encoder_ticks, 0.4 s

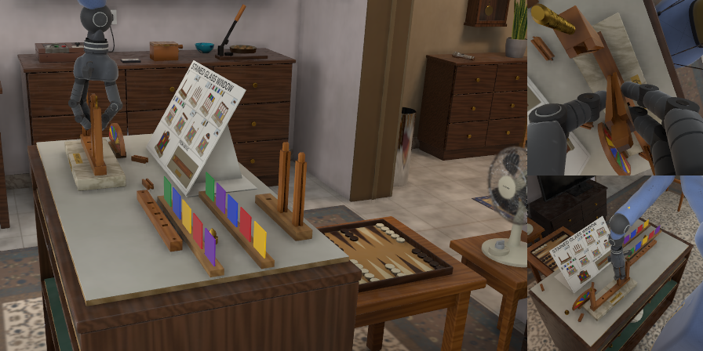R joints 116 29 -116 129 -66 12 36, 563 -84 162, -5 1 -100, -87 49 5, 7, tips 0 -17 177, 15 16 178, -15 8 177. Torso joints 687. Base. Camera 349 -1748 610, 36 87 -34, 93 -37 4
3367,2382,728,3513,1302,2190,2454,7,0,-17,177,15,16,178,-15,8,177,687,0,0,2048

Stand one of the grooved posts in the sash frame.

3365,2381,728,3514,1303,2187,2455,6,0,-17,177,15,17,178,-15,8,177,687,0,0,2048
